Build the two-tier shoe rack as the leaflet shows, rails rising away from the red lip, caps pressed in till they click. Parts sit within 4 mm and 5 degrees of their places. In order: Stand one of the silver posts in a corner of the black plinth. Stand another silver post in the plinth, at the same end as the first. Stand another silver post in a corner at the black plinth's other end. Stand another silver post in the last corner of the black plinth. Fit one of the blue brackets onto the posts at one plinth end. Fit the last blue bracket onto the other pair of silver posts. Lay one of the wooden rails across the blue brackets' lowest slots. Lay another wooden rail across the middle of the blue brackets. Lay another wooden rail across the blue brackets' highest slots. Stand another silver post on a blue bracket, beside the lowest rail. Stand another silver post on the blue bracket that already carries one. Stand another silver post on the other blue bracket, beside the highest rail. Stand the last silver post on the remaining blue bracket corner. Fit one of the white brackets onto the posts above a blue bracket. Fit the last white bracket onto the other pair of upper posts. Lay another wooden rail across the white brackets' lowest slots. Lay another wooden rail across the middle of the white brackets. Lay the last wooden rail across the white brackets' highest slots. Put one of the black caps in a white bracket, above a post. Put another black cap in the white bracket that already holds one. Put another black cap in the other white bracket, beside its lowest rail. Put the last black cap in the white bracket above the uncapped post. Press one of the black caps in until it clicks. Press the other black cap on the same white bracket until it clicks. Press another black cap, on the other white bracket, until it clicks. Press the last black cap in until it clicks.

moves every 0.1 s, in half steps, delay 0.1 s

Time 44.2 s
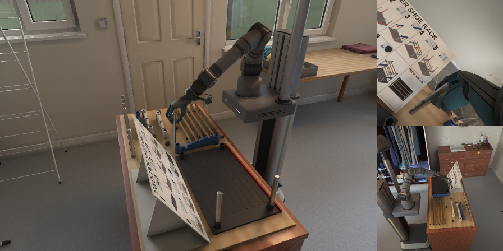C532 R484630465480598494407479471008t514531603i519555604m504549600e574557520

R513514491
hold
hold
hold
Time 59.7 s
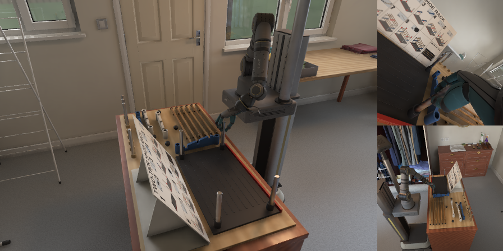C532 R536648478484599497401484497009t514531603i519552604m503553602e580547533

R498486501t500499500i500502500m500501500
R499468503t500498500i500502500m500502500
R497446504t500498500i500503500m500502500
R486416507t500493500i500506501m500506501
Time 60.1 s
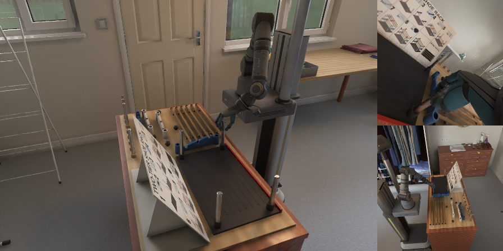C532 R536647478484599497401484497013t514529604i519554604m503555602e580547534

R466400517501498497500t499486500i500510501m501511502
R432410534501496497500i501509501m502510502
R398436550502492495500t499491501i501505501m502505502
R374464562502492495500t500495500
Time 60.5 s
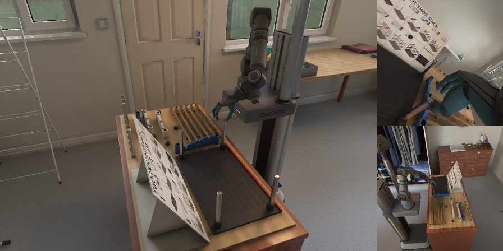C532 R532633479485599497401485496033t513518604i519563605m504564604e579542545

R362482568502490495500i500501500
R358494570502490495500t500499500
R358502570502490495500
R358506570502492495500
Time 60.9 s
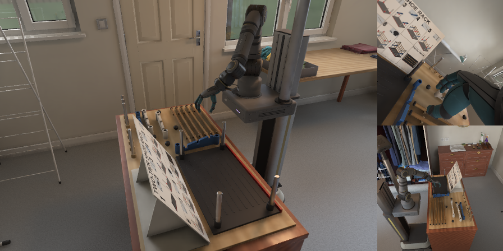C532 R512629489488599498401488491040t513513604i520565605m505566605e575540551

R360510569502492495500
R360514569500492496500
R360518569501490497500
R358520570501490497500
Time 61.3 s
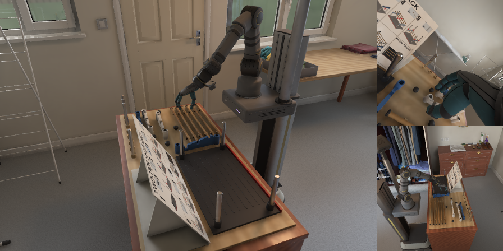C532 R490630500492600498401492486040t513513604i519566605m505566605e569542549

R358522570503490496500
R360526569502490495500
R360530569502490495500
R362534568500490496500
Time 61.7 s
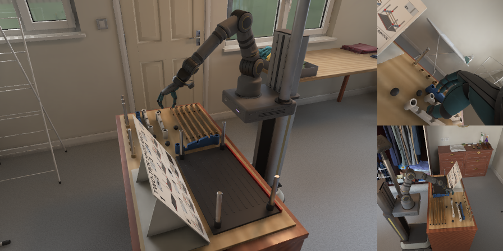C532 R469634510494600499402494481040t513513604i519566605m505566605e555546548

R364540567500490496500
R368548567500490496500
R374554565500490496500
R393558555501492497500
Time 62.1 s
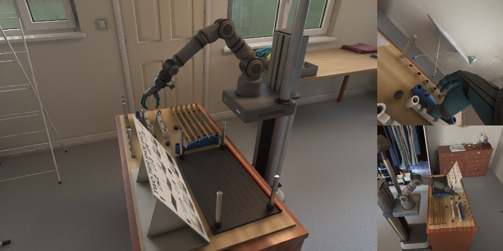C532 R447640520498600499403498475040t513513604i519566605m505566605e537557556

R418558543501494497500
R449550527
R474538515502496499500
R490522507
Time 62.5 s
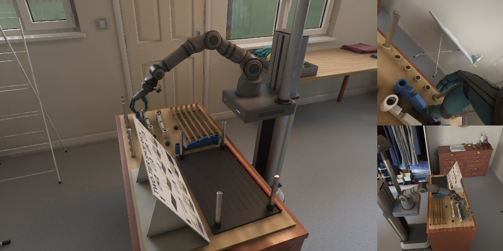C532 R433649528500600500404500472040t513513604i519566605m505566605e525570561

hold
R498502501
hold
hold
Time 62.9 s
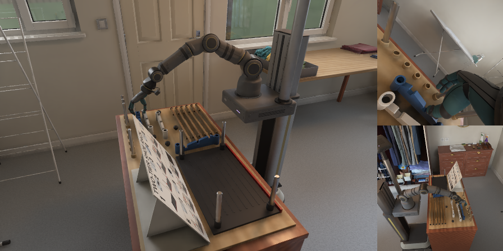C532 R431652529500600500404500471040t513513604i519566605m505566605e524573562

hold
hold
hold
R502500499
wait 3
R503528496t500503500i501498500m500497500
R504556494t500505500i501495500m500495500
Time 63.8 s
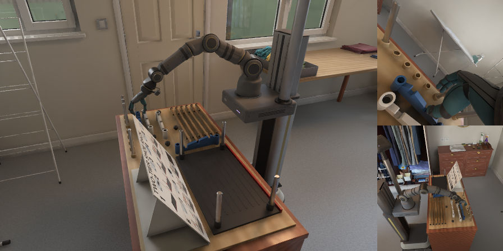C532 R431652528500600500404500471040t513513604i519566605m505566605e524573562

R504578494t500505500
R501580497t500505500i500495500m501496500
R500566500i499499500m500498500
R500550500t500501500i500498500m500498500
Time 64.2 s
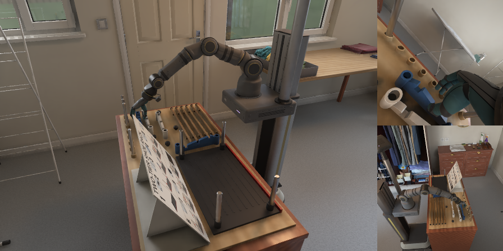C532 R432661528500600500404500471030t513518605i520560605m505561605e522577560

R500530500t500502500i500498500
Rt500507498i500496499m500496499
Rt499500500i499500500m501500500
Rt500498500i500501500m500501500
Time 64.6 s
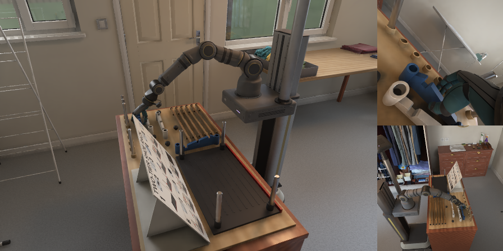C532 R432668528500600500404500471024t513522604i520558605m505558605e520581559

hold
hold
Rt499503501i499497500m498497501
Rt501509499i499494499m499494498
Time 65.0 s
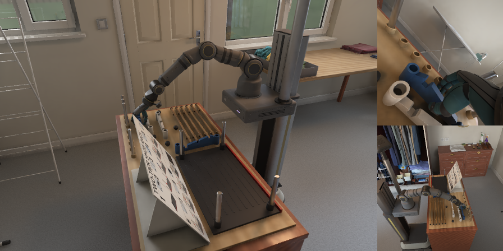C532 R432668528500600500404500471026t513520604i520559605m505559605e520581559

Rt501510498m499494498
Rt501510498i499494499m500494498
Rt501509498i499494498m500494498
Rt501508498i499494498m500495497
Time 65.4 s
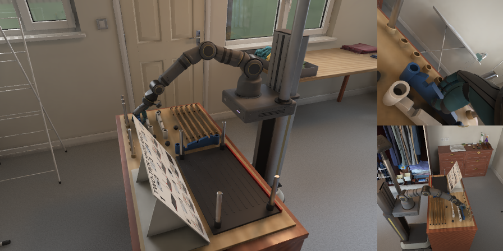C532 R432668528500600500404500471010t514530603i519552604m504552603e520581559

Rt501510497i500494498m499494497
hold
Rm500495497
hold
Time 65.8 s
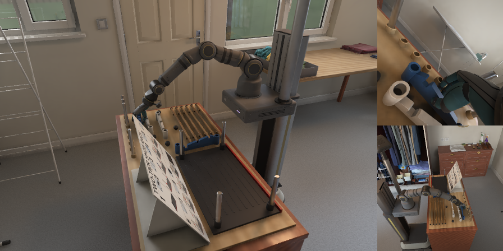C532 R432668528500600500404500471008t514530603i519551604m503550602e520581559

hold
R500474500
R500444500
R500406500
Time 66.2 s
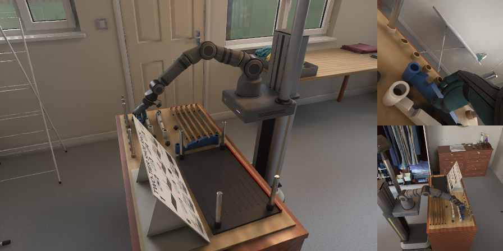C532 R432667527500600500404500471008t514530604i519551604m503550602e520581559

R501382502500502500500
R504382507500510500500
R505396511500516500500
R505430511500516500500
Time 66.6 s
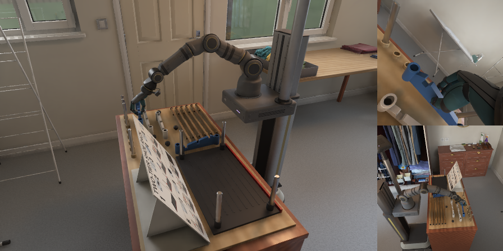C532 R432650528500600500404500473008t514530604i519551604m503550602e524573560

hold
hold
hold
hold
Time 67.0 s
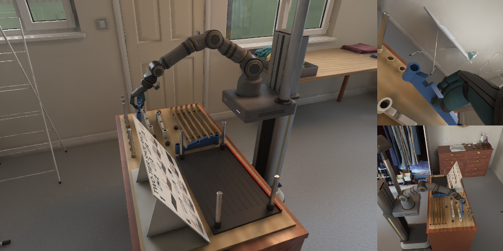C532 R432643529500600500402500479008t514530604i519551604m503550602e527568559

R506490513500516500500
R514480524500530500500
R520472532500544500500
R526468534500548500500
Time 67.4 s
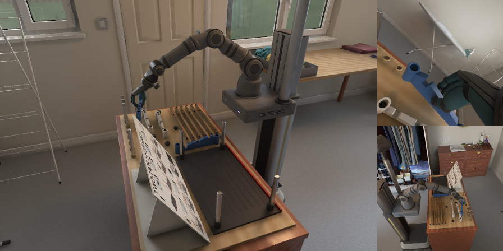C532 R434642531500600500401500487008t514530604i519551604m503550602e528566558

R528468535500550500500
R530468534500550500500
R534468532500550500500
R537468529500550500500
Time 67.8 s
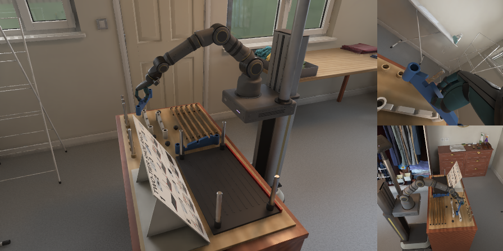C532 R438637536500600500401500514008t514530604i519551604m503550602e534561552

R539468525500550500500
R541470520500550500500
R541470515500550500500
R544470512502550499500
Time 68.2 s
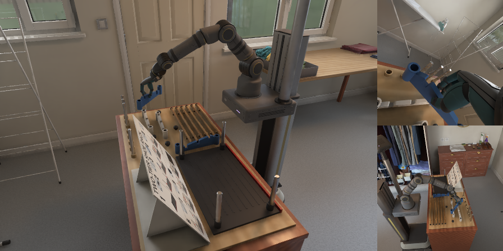C532 R444633540500600499408500540008t514530604i519551604m503550602e540557547

R546470506502550499500
R546472502502550499500
R545472496500550500500
R545472491500550500500e516494488
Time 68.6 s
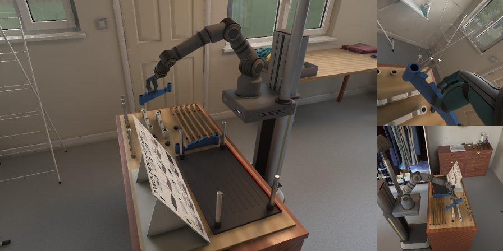C532 R451628541500600500423500563008t514530604i519551604m503550602e545554543

R545474487500548500500
R546476484502548499500
R544478481502548499500
R542478477502550499500
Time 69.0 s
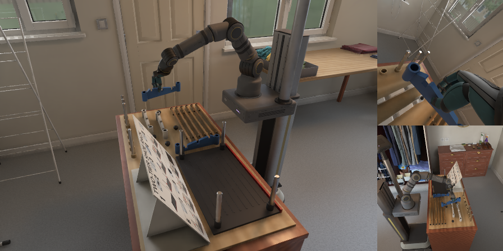C532 R458624538500600500442500582008t514530604i519551604m503550602e547554541

R537482475500546500500
R532484475499540498500
R521490483499526498500
R512494492
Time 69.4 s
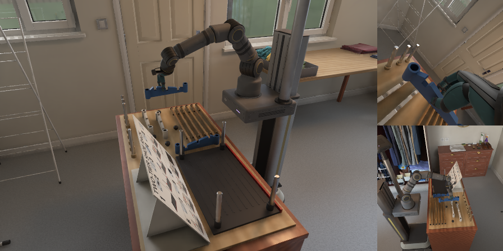C532 R464621534500600500464500593008t514530604i519551604m503550602e548555538

hold
R500498500500502500500
hold
hold
hold
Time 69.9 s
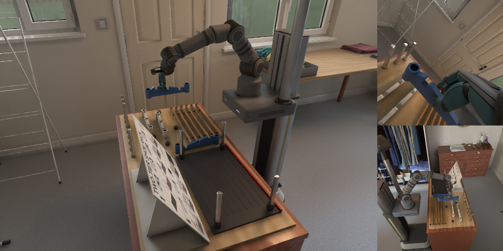C532 R465621534500600500468500595008t514530604i519551604m503550602e548556537

R501500502
B500501500
B498506500
B496516500
B493528500
B490540501
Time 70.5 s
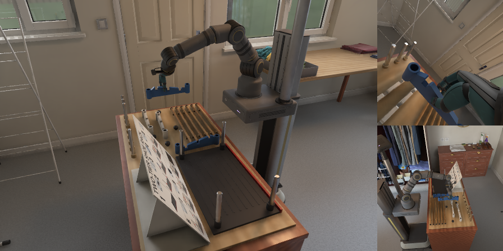C532 R466621532500600500468500595008t514530604i519551604m503550602e549556535

B487550501
B484558501
B483564501
R500498500 B482568501
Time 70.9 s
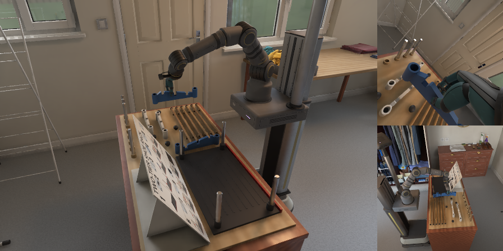C532 R477621515500600500467500595008t514530604i519551604m503550602e559556518

B482569501
B482568500
B483565501
B485559501
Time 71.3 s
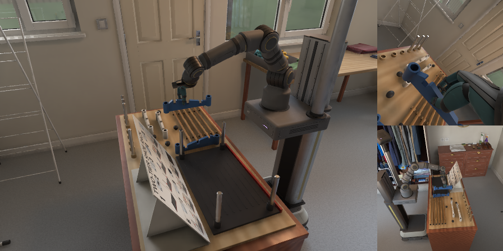C532 R492621491500600500467500594008t514530604i519551604m503550602e574556494

B487551501
B489542500
B492531500
B495519500
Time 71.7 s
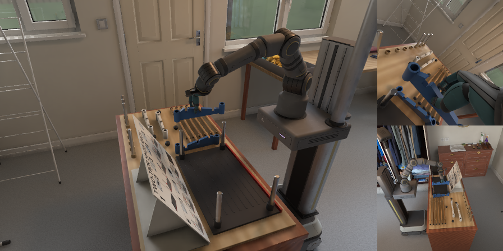C532 R504621471500600500467500594008t514530604i519551604m503550602e586556476

hold
hold
hold
hold
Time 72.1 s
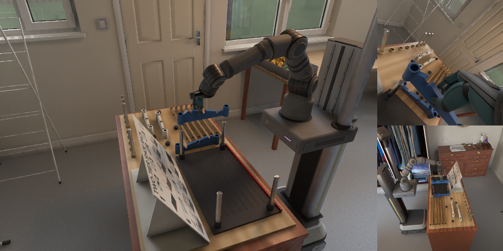C532 R506621468500600500467500594008t514530604i519551604m503550602e589556471

hold
hold
hold
R499516503491496500500
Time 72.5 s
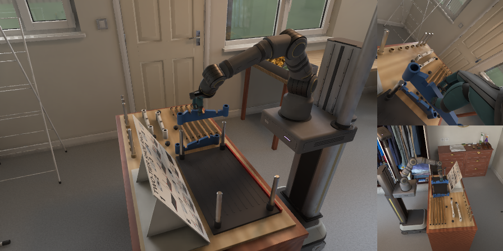C532 R506621468500600500467500594008t514530604i519551604m503550602e589556471

R500532504484492499500
R501554506482490500500
R501562506484492499500
R502560504
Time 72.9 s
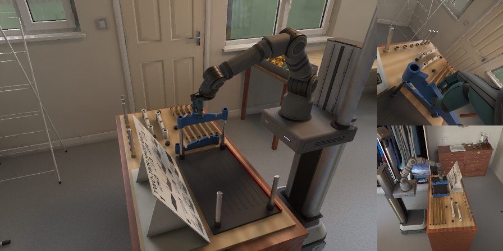C532 R506626468500600493464506593008t514530604i519551604m503550602e589555473

R501548502
R498530501
hold
hold
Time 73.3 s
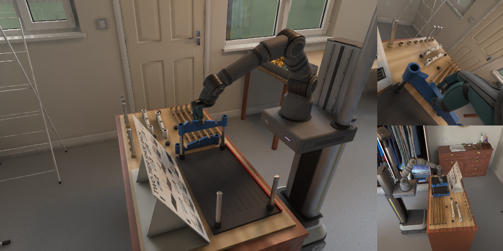C532 R507634468501600490462509592008t514530604i519550604m503550602e588556473

hold
R501498502
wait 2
Rt500505498i500497499m500498499
R498496501t500501500i500499500m500499500
R498492501t500499500i500501500m500501500
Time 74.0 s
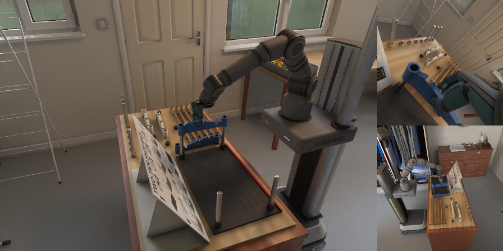C532 R507634468501600490462509592008t514529604i519551604m503550602e588556473

R498486501t500499500i500502500m500502500
R501470502t500498500i500503500m500503500
R501454502500498500500t500498500i500503500m500503500
R501442502500490500500t500491500i500507501m500507502
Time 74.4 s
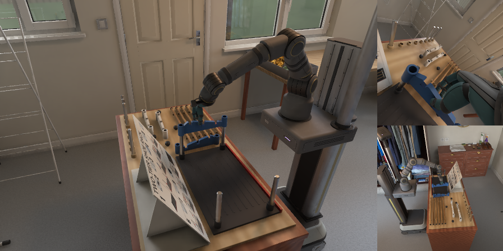C532 R507631468501600490462509592013t514527604i519553604m503552602e588555473

R501440502500480500500t499491500m501507502
R503452505501466502500i501505501m502505502
R505466506501458502500m502503502
R507478510501452502500m501502501
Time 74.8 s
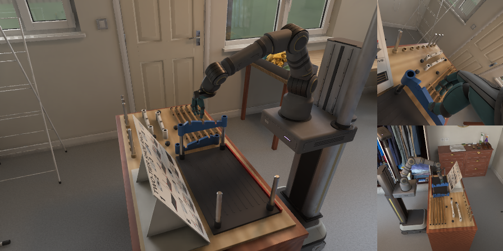C532 R507623468501600490452509587028t513519604i520560605m504559604e591552476

R510484511501450502500i500501500
R512488514501450502500
R512490516501450502500
R512492516503452501500
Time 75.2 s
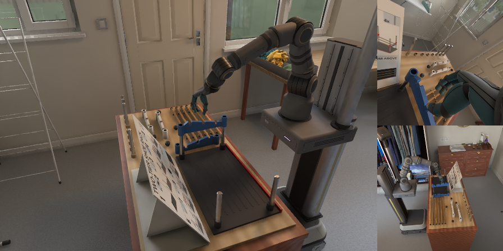C532 R508620470503600492430508571030t513518604i520561605m505561605e597547481

R512492516503450501500
R514494515503450501500
R514496515500450500500
R514496515500450500500
